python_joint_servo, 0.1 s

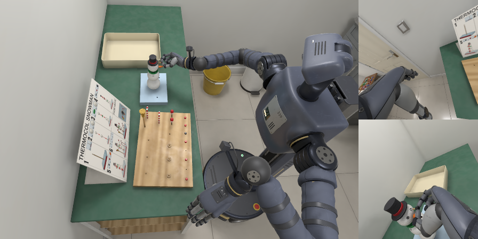R joints -7 56 3 121 -2 -64 146, 549 -464 200, 93 14 -35, 11 -99 -9, 1, tips 17 35 105, 19 57 108, 7 44 65, -10 42 57, -22 41 52. L joints 96 69 -65 124 72 -105 70, 462 315 349, 0 0 -100, -92 -38 0, 96, tips 15 12 123, 21 -106 124, 4 -106 125, -13 -107 122, -28 -104 102. Torso joints 691. Base. Camera 619 469 1090, -12 -53 -84, -99 11 7
right.servo_j([-0.118, 0.979, 0.045, 2.120, -0.038, -1.115, 2.547])
right.gripper.move(0.001)
right.move_thumb(0.017, 0.035, 0.105)
right.move_index(0.019, 0.057, 0.108)
right.move_middle(0.007, 0.044, 0.065)
right.move_ring(-0.010, 0.042, 0.057)
right.move_little(-0.022, 0.041, 0.052)
left.servo_j([1.672, 1.198, -1.128, 2.171, 1.265, -1.825, 1.223])
left.gripper.move(0.096)
left.move_thumb(0.015, 0.012, 0.123)
left.move_index(0.021, -0.106, 0.124)
left.move_middle(0.004, -0.106, 0.125)
left.move_ring(-0.013, -0.107, 0.122)
left.move_little(-0.028, -0.104, 0.102)
torso.move(0.691)
base.move(0.000, 0.000, 0.000)

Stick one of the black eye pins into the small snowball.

right.servo_j([-0.083, 0.950, 0.017, 2.120, -0.069, -1.161, 2.553])
right.gripper.move(0.000)
right.move_thumb(0.018, 0.036, 0.105)
right.move_index(0.020, 0.053, 0.106)
right.move_ring(-0.010, 0.042, 0.058)
right.move_little(-0.021, 0.040, 0.053)
